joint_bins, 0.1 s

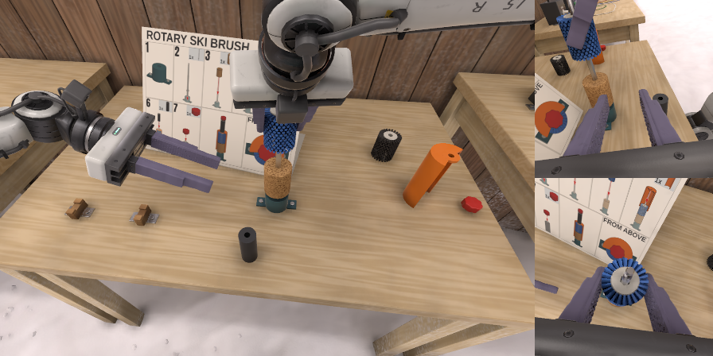R joints 115 13 -98 104 -101 77 -95, 501 25 225, 55 9 -83, 16 -99 0, 54. L joints 70 68 -81 100 -30 58 94, 436 142 158, -1 -93 -37, -100 1 0, 45. Torso joints 259. Camera 148 8 486, 66 7 -75, 11 -99 0

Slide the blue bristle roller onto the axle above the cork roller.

124 127 124 130 122 125 133 89 128 128 128 128 128 128 128 89 128
